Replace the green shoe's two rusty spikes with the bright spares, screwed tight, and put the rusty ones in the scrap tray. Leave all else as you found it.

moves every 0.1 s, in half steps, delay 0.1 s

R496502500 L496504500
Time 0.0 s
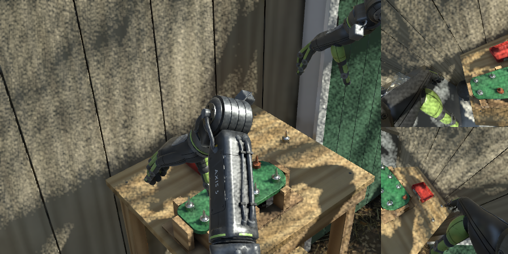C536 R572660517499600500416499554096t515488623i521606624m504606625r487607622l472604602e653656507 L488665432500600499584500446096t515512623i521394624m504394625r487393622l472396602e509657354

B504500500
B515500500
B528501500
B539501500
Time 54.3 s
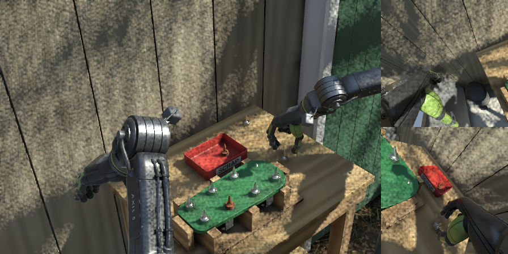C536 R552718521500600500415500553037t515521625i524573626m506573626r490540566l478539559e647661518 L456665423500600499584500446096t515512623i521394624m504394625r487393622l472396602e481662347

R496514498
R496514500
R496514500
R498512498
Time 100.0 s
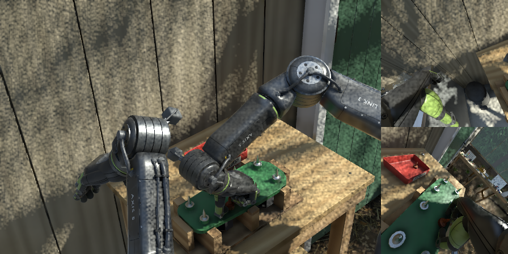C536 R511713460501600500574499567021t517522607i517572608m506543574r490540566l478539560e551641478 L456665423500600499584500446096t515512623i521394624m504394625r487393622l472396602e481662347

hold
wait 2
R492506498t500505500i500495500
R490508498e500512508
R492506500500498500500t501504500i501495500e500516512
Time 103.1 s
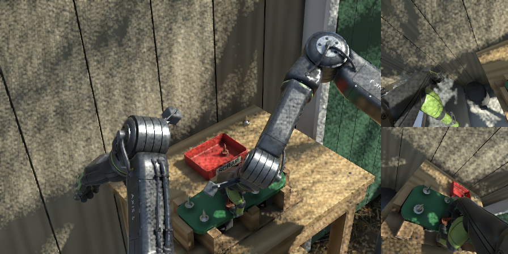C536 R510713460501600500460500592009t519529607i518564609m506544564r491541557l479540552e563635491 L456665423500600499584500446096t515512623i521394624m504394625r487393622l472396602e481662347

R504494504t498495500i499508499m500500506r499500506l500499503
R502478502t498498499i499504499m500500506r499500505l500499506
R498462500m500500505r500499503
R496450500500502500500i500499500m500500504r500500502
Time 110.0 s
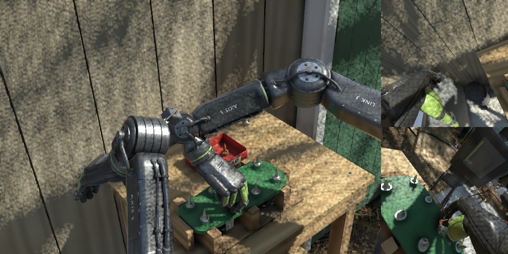C536 R509709460500600499589500455013t516533624i523562625m506561624r490541558l479540552e554648486 L455665423500600499584500446096t515512623i521394624m504394625r487393622l472396602e481662347

R498504502500408498500
R498504504502410500500r500502499l500501499
R498504504500410500500
R498504504500410500500
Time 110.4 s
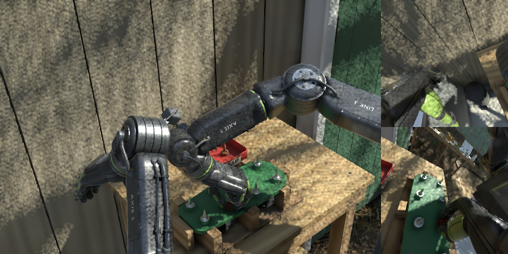C536 R510709460500600499598500522013t515533624i523561624m506561624r490542556l478541551e550646479 L456665423500600499584500446096t515512623i521394624m504394625r487393622l472396602e481662347

R498504504500410500500
R496504504500410500500
R496504504500410500500
R496504504500410500500
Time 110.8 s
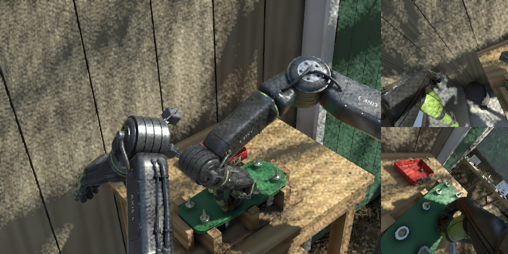C536 R509709460500600499561500579013t515533624i523561624m506561624r490543556l478542550e552641480 L456665423500600499584500446096t515512623i521394624m504394625r487393622l472396602e481662347

R496504504500410500500
R496502504500410502500
R496504504498410502500
R494504504498410500500
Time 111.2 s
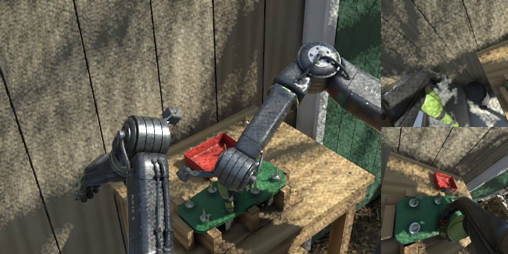C536 R509709460501600500506500600013t515532624i523561624m506561624r490543556l478542550e558636486 L456665423500600499584500446096t515512623i521394624m504394625r487393622l472396602e481662347

R494502504498410500500
R494504504498410502500
R492504502498410502500
R492504502498412500500
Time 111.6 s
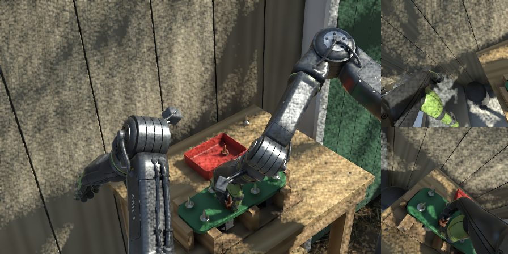C536 R509708460501600500434501575013t515532624i523560624m506560624r490543556l478542550e569635498 L456665423500600499584500446096t515512623i521394624m504394625r487393622l472396602e481662347

R494504502498426502500
R494502502498446502500
R494502500498470500500
hold
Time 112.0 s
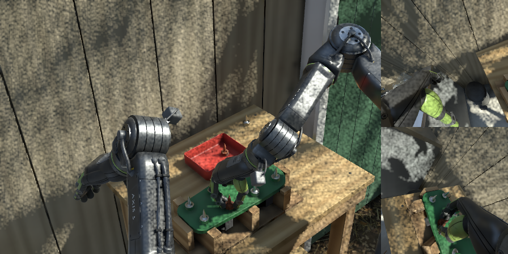C536 R509708460501600500404501530013t515532624i523561624m506560624r490543556l478542550e581639508 L456665423500600499584500446096t515512623i521394624m504394625r487393622l472396602e481662347

hold
hold
R496504500500500500500
Rt500523490i499492497m500493497
hold
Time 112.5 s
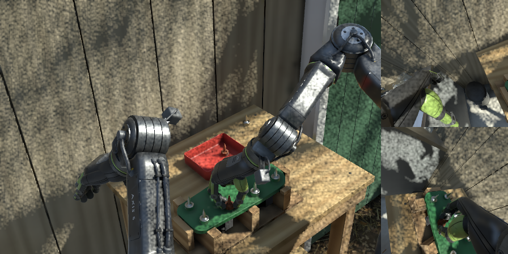C536 R509708460501600500403501525013t515532624i523561624m506560624r490543556l478542550e582639509 L456665423500600499584500446096t515512623i521394624m504394625r487393622l472396602e481662347

R496502500
Rt500521493i498493498m500494498
R494502500498504500500t500509498i499497499m500497499
R492502502498510500500t500499500i500501500m500500499
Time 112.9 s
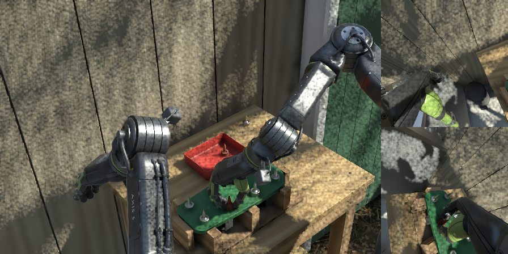C536 R510708460501600501403501524013t515533623i524561624m506561624r490543556l478542550e582639509 L456665423500600499584500446096t515512623i521394624m504394625r487393622l472396602e481662347

R492502502498522500500t500498500i501502500m500502500
R494500502498538500500t500497499i500505500m500505500
R496500500500562500500t500495500i500507501m500507501r500499502l500499501
R496502500502588500500t501495500i500505501m500506501r500498506l501498505
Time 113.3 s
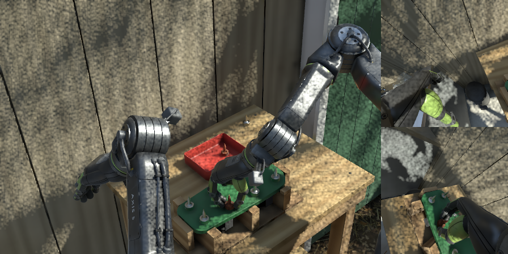C536 R509708460501600500408501540020t515528624i524564624m507563624r490543556l478542550e579638507 L456665423500600499584500446096t515512623i521394624m504394625r487393622l472396602e481662347

R496502500502602500500i500503501m500504501r500499504l500498504
R498502500502604500500t500499500r500497504l501498506e437492437
R500502500502606500500i500501500r500498504
R500502498502606498500l501500504
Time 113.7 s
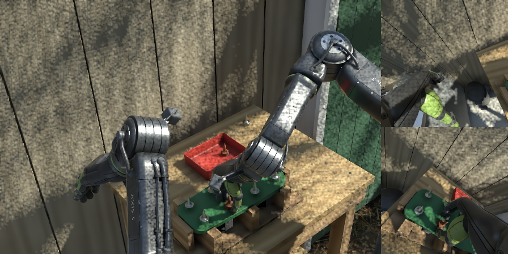C536 R509708461500600500456500590030t515523624i524569626m507569625r490541561l478539555e565636494 L456665423500600499584500446096t515512623i521394624m504394625r487393622l472396602e481662347

R498502498500604498500l500500502e459504445
R498502498500604500500m500501500r500500502e469496449
R498502498502602500500l500500501e475502459
R498502498502602498500r500501501
